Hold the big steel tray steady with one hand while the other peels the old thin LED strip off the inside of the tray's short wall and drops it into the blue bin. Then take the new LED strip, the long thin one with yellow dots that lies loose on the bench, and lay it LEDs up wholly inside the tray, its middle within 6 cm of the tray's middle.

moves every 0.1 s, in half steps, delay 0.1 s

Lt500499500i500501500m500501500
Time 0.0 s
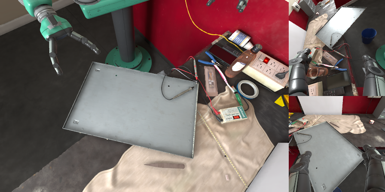C566 R445602331551557436425494434126t500425646i512574647m488574647e377526415 L585592395455565439455542579126t500575645i512426647m488426647e568512459

R513504496499496504500t500506500i500494500m500494500 L492504499498502498500t500494500i500506500m500506500
R530508489496492510500t500512500i500489500m500489500 L481512495494504497500t500488500i500512500m500512500
R550512480491490515500t500511500i500489500m500489500 L465522488493506495500t500489500i500511500m500511500
R568516471488486520500t500509499i500490499m500490499 L454530484489510490500t500491500i500511500m500511500
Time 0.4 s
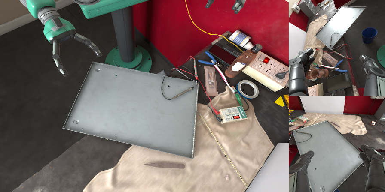C566 R449603329551559437428489431114t500434646i512565647m488565647e379525412 L582594394455564438457545578113t500566646i512435647m488435647e567512458

R579518465488482524500t500507500i500489500m500489500 L446534483488512490500t500493500i500511500m500511500
R584518461485482528500t500506500i500489500m500489500 L440538482486512487500t500494500i500511500m500511500e459522477
R586518462485482528500t500506500i500488500m500488500 L437540479486514487500t500494500i500511500m500511500e456524474
R587518464485480528500t500506500i500489500m500489500 L436542481486514487500t500494500i500511500m500511500e460524475
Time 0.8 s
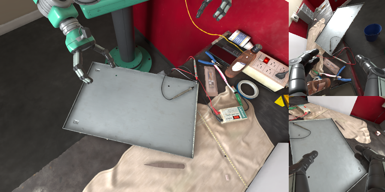C566 R467608321548563439442470424092t500443646i512552647m488552647e397523400 L570602390455562436468556576091t500557646i512448647m488448647e559516454

R586518462485480528500t500507500i500489500m500489500 L435542479486514487500t500493500i500511500m500511500
R587520462485482528500t500508500i500488500m500488500 L434542481486514487500t500492500i500511500m500511500
R587518464484482526500t500509500i500488500m500488500 L435542479486516487500t500491500i500505500m500505500
R587516462484480526500t500509500i500488500m500488500 L437542479486514487500t500491500i500504500m500504500
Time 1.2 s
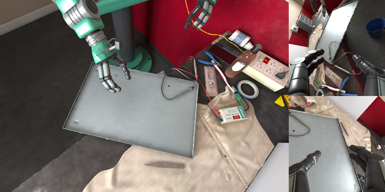C566 R485612313544566440462453420069t500452646i512538647m488538647e422521389 L555611385453558433482567572070t500548646i512461647m488461647e551521449

R585520464485480528500t500509500i500488500m500488500 L437544479486514487500t500491500e462534471
R587518462485482528500t500509500i500495500m500495500 L435542479486516487500t500501500i500503500m500503500e459536469
R587518462484482526500t500512500i500494500m500494500 L435540479486514487500t500495499i500507499m500507499e460536471
R587520462483480528500t500512500 L434542481484514487500t500497500i500501500m500501500
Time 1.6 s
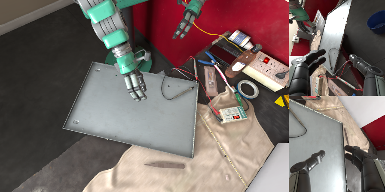C566 R504617305540569440486440422047t500463646i512527647m488527647e448522383 L541620381452555432496576565060t500542646i512464647m488464647e543528443

R587516462483480528500t500505500i500498500m500498500 L434542481484514487500t500494499i500503499m500503499
R585520464486482526500t500507498i500493498m500493498 L437542479486514487500t500498500i500497500m500497500
R586518462484482526500t500504500i500499500m500499500 L435542479486514487500i500498500m500498500
R588520460484480526500t500505499i500497499m500497499 L435542479486514487500
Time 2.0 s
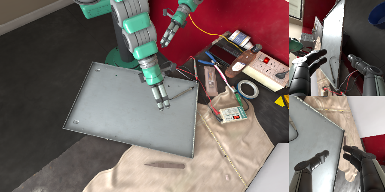C566 R523621296534570438511431428031t500473645i512521646m488521646e473528381 L526630376450552431510583555053t500537645i512466646m488466646e535537437

R587520462485478528500t500511497i500493498m500493498 L437542479486514487500
R587522462486478526500t500502500i500499500m500499500e565568487 L437544479486514487500
R586526460486480522500t500498501i500504501m500504501e547572471 L441544476488512490500
R581534455487484520500e541578460 L446542471489510492500
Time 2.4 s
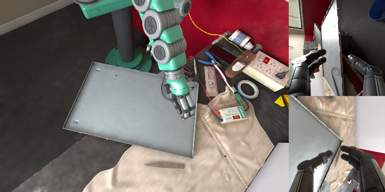C566 R540625289530571436533430437020t500480644i512518645m488518645e491541379 L514638372448549430522587545055t500537646i512465646m488465646e525546431

R571538449487488514500e534584455 L455540468493508495500
R558544447490492509500e526588454 L465534468495504495500
R538542452e519580459 L477526470496502497500
R525534462496498499500e511562469 L482520475
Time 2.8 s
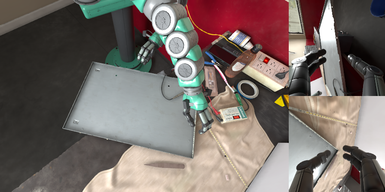C566 R556635278527571435548431445030t500476645i512523646m488523646e499560369 L503647364446547430529588537055t500537646i512465646m488465646e518555425

R513522472496498499500 L490512484
L497504493
hold
R498498498
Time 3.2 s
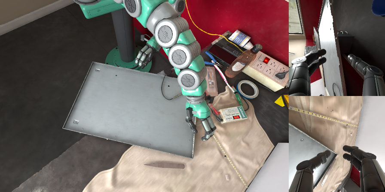C566 R559639273527570434549431447030t500476645i512523646m488523646e501569365 L501649361446547430529588537055t500537646i512465646m488465646e518558422

hold
hold
R502506498 L492508488t500498500i500502500m500502500
R502512498 L484518477t500495500i500505500m500505500
R504516499 L482522473t500495500
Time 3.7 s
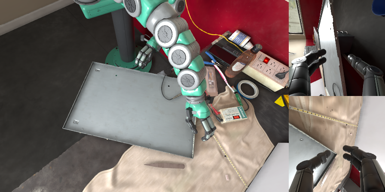C566 R559639273527570434549431447030t500476645i512523646m488523646e501570365 L500650360446547430529588537054t500536646i512465646m488465646e518559422

R504516501 L482522473t500495500i500505500m500505500
R502516500 L482520473i500502500m500502500
R502514498 L486516477t500489498i500508499m500508499
R502510498 L492508488t500497500i500502500m500502500
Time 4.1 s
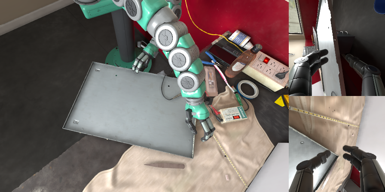C566 R559642273528570434548430447030t500476645i512523646m488523646e501572364 L496655354446547430529588537043t500531646i512470647m488470647e517563418

L496502497t500501500
hold
hold
Lt500497500i500502500m500502500
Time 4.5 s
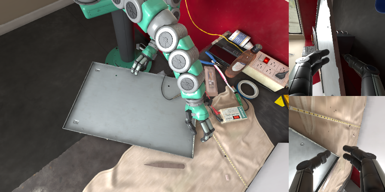C566 R560644273528570434548430447030t500476645i512523646m488523646e502574364 L495656353446547430529588537039t500529645i512473646m488473646e517564417

Lt500495500i500505500m500505500
hold
Lt500496500i500505500m500505500
Lt500496500i500505500m500505500
Lt500496500i500505500m500505500
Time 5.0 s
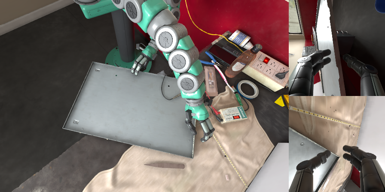C566 R560644273528570434548430447030t500476645i512523646m488523646e502574364 L495656353446547430529588537029t500524645i512478646m488478646e516564417

Lt500496500i500505500m500505500
Lt500496500i500505500m500505500
Lt500496500i500505500m500505500
Lt500496500i500505500m500505500
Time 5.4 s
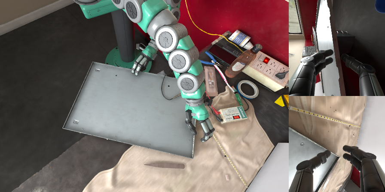C566 R560644273528570434548430447030t500476645i512523646m488523646e502574364 L495656353446547430529588537018t500519645i512484646m488484646e516564417

Lt500496500i500505500m500505500
Lt500496500i500505500m500505500
Lt500496500i500505500m500505500
Lt500496500i500505500m500505500
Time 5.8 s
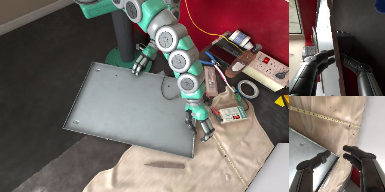C566 R560644273528570434548430447030t500476645i512523646m488523646e502574364 L495656353446547430529588537007t500514645i512489647m488489647e516564417

Lt500501500i500505500m500505500
Lt500497499i500502499m500502499
Lt500492496i500505497m500505497
Lt500487494i500508495m500508495
Li500509496m500509496
Lt500488495
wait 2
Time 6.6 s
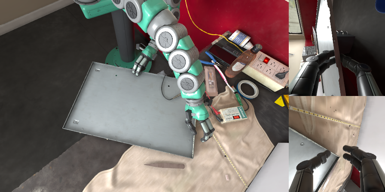C566 R560644273528570434548430447030t500476645i512523646m488523646e502574364 L495656353446547430529588537001t500511645i512493646m488493646e516564417

R500502500
R500506500
R500510500
R498508500
R498504500
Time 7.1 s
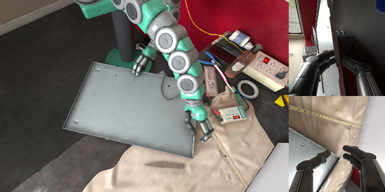C566 R560645273528570434548430447030t500476645i512523646m488523646e502575364 L495656353446547430529589537001t500511645i512493646m488493646e517564417

hold
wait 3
R500502500
hold
R502502500
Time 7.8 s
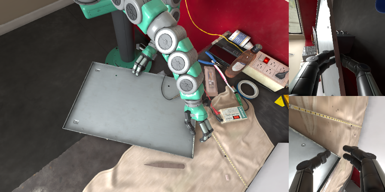C566 R560646273528570434548430447030t500476645i512523646m488523646e502575364 L495656353446547430529589537001t500511645i512493646m488493646e517564417

hold
hold
R500500500
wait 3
R500502500
hold
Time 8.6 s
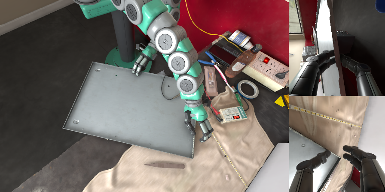C566 R560646273528570434548430447030t500476645i512523646m488523646e502575364 L495656353446547430529589537001t500511645i512493646m488493646e517564417

R500504500
hold
Rt500499501
R500500500
Rt500498501
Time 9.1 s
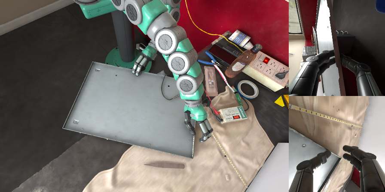C566 R560646273528570434548431447029t500477645i512523646m488523646e502575364 L495656353446547430529589537001t500511645i512493646m488493646e517564417

hold
R500502500
hold
R500502500
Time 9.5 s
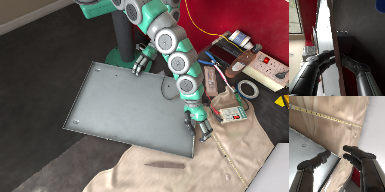C566 R560646273528570434548431447029t500476646i512523646m488523646e502575364 L495656353446547430529588537001t500511645i512493646m488493646e517564417

R498502500t500499500
hold
hold
hold
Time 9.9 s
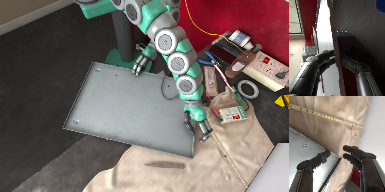C566 R559647273528570434548430447030t500476646i512523646m488523646e502575364 L495656353446547430529589537001t500511645i512493646m488493646e517564417

R500502500t500499500
hold
R500502500
R498502500
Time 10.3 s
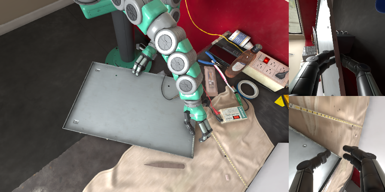C566 R559647273528570434548430447030t500476645i512523646m488523646e502575364 L495656353446547430529589537001t500511645i512493646m488493646e517564417

hold
R498502500
R496502501
R496502501t500497500
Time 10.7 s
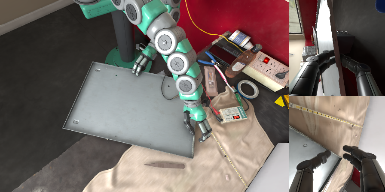C566 R559647273528570434548430447029t500477645i512523646m488523646e502575364 L495656353446547430529589537001t500511645i512493646m488493646e517564417

R496502501t500497501
R496504501
Rt500501500
R498502500
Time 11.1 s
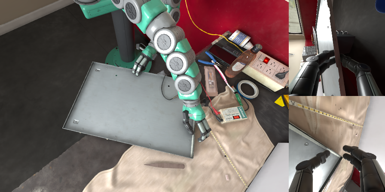C566 R558647273528570434548430447032t500474646i512523646m488523646e501574364 L495656353446547430529589537001t500511645i512493646m488493646e517564417

hold
hold
hold
R502498500
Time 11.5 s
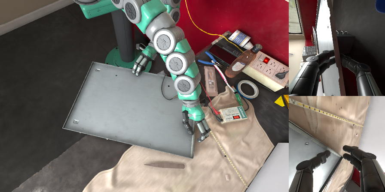C566 R558647273528570434548430447031t500475645i512523646m488523646e501574364 L495656353446547430529589537001t500511645i512493646m488493646e517564417

hold
R506498499
R508500499
R506502499
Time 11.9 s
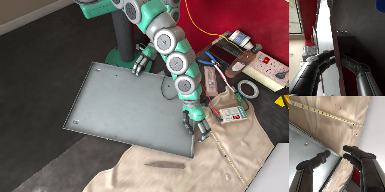C566 R559647273528570434548431447030t500475645i512523646m488523646e501575364 L495656353446547430529589537001t500511645i512493646m488493646e517564417

R502504498
R500504498
R500502500
hold
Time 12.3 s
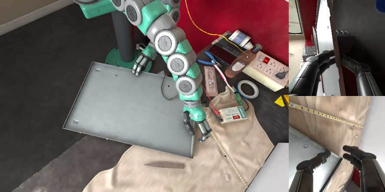C566 R559648273527570434548431447029t500477645i512523646m488523646e502576364 L495656353446547430529589537001t500511645i512493646m488493646e517564417

hold
R500502500
R500504500
Rt500498501
R498502500
R496502499
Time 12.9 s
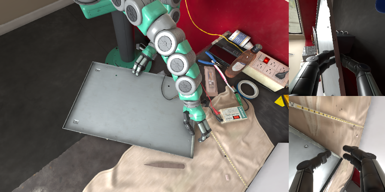C566 R559648273528570434548430447028t500477645i512523646m488523646e502576364 L495656353446547430529589537001t500511645i512493646m488493646e517564417

R494502499t500497501
R494502501t500496501
hold
Rt500496501
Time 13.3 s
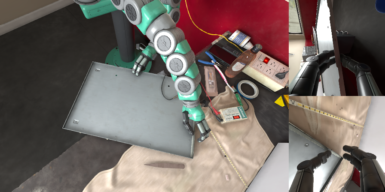C566 R558648273528570434548430447028t500478645i512523646m488523646e501575364 L495656353446547430529589537001t500511645i512493646m488493646e517564417

Rt500496501
Rt500495501
hold
R498502500500500498500
R498492500501502494500
R498482502504504490500
R500486502507508481500t500498501 L500500500
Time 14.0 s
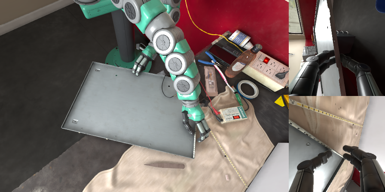C566 R558647273528569434547430446030t500476645i512523646m488523646e501574364 L495656353446547430529589537001t500511645i512494646m488493646e517564417

R500496500513510474500t500502500
R498498498513512470500
R498498498513512468500
R500498500513512468500
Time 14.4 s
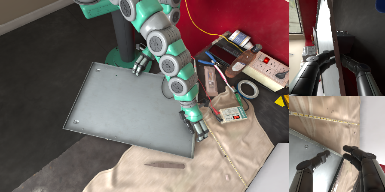C566 R558646273536569437530427438031t500475646i512523646m488523646e497571362 L495656353446546430529589537001t500511645i512494646m488493646e517564417

R498502502513512470500
R500502502513512468500
R500500500513514468500
R502500502513512468500t500502499
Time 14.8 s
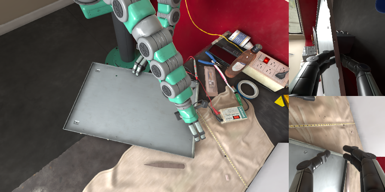C566 R557646273546565439506430429031t500475646i512523646m488523646e491571360 L495656353446546430529589537001t500511645i512494646m488493646e517564417

R504498501513512468500
R502500500513512468500
R500502500514512466500
R498504502514512466500
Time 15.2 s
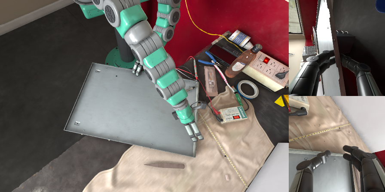C566 R558646274554559440482438423030t500476645i512523646m488523646e485576359 L495656353446546430528589537001t500511645i512493646m488493646e517564417

R500504502513512468500
R500504502512510467500
R498504500512510465500
R498502500514512466500
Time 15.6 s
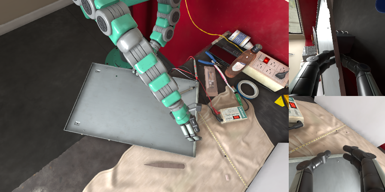C566 R558646274561552440464451421030t500476645i512523646m488523646e476584358 L495656353446546430529589537001t500511645i512493646m488493646e517564417

R498502500514512466500
R500502502512512467500
R498504502512512467500
R500506502514512466500
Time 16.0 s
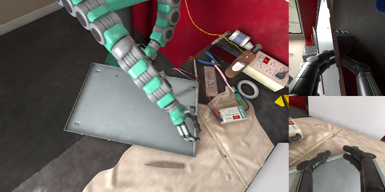C566 R558646274567541438444473422030t500476645i512523646m488523646e470593358 L495656353446546430529589537001t500511645i512493646m488493646e517564417

R500502500512512465500
R500502500511512469500
R500504502511510473500
R501506504508508479500
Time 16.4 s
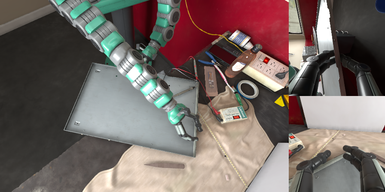C566 R558646274569531435433495426030t500476645i512523646m488523646e465604359 L495656353446546430529589537001t500511645i512493646m488493646e517564417

R500508500505506485500
R502510498502504490500
R502514498
hold
